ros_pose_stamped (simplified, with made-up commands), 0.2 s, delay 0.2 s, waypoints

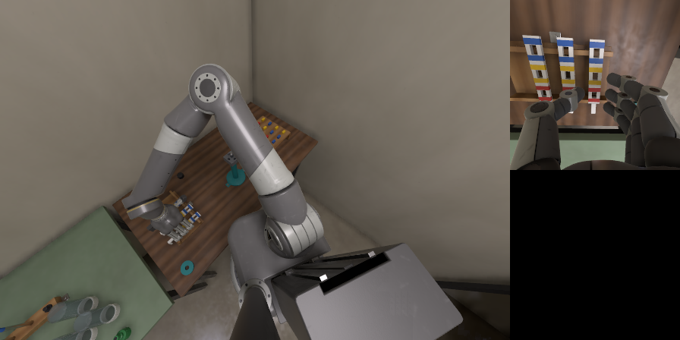R 282 385 93, -2 -2 -100, -88 -47 3, 36, tips 0 -31 176, 30 29 178, 0 29 178, -30 28 178. Base. Camera 2 133 869, 47 -18 -86, -36 -93 0
pose: {position: {x: 0.2817, y: 0.3854, z: 0.0935}, orientation: {x: 0.856, y: -0.516, z: -0.004, w: 0.012}}
gripper: {position: 0.0361}
thumb: {thumb_x: 0.0000, thumb_y: -0.0308, thumb_z: 0.1757}
index: {index_x: 0.0303, index_y: 0.0287, index_z: 0.1784}
middle: {middle_x: 0.0000, middle_y: 0.0287, middle_z: 0.1784}
ring: {ring_x: -0.0303, ring_y: 0.0280, ring_z: 0.1784}
base: {forward: 0.0000, left: 0.0000, turn_left: 0.000}

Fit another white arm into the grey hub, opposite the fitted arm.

pose: {position: {x: 0.2827, y: 0.3853, z: 0.0833}, orientation: {x: 0.857, y: -0.516, z: -0.005, w: 0.008}}
gripper: {position: 0.0364}
thumb: {thumb_x: 0.0000, thumb_y: -0.0304, thumb_z: 0.1755}
middle: {middle_x: 0.0000, middle_y: 0.0287, middle_z: 0.1783}
ring: {ring_x: -0.0303, ring_y: 0.0281, ring_z: 0.1783}
base: {forward: 0.0006, left: 0.0000, turn_left: 0.000}
